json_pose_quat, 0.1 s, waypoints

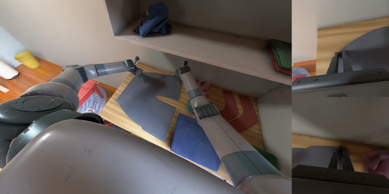R 848 4 819, 58 1 -81, 1 -100 0, 15. L 735 388 819, 58 1 -82, 0 -100 -1, 15. Base. Head 25 58. Camera 116 31 1516, 48 22 -85, 42 -91 0
{"right": {"position": [0.848, 0.004, 0.819], "rotation": [0.002, -0.952, -0.004, -0.305], "gripper": 0.015}, "left": {"position": [0.735, 0.388, 0.819], "rotation": [0.004, -0.953, 0.003, -0.302], "gripper": 0.015}, "base": [0.000, 0.000, 0.000], "head": [0.437, 1.011]}

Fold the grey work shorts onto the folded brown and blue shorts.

{"right": {"position": [0.847, 0.006, 0.815], "rotation": [-0.002, -0.954, 0.000, -0.299], "gripper": 0.013}, "left": {"position": [0.735, 0.385, 0.814], "rotation": [-0.001, -0.954, 0.001, -0.301], "gripper": 0.012}, "base": [0.000, 0.000, 0.001], "head": [0.434, 1.011]}
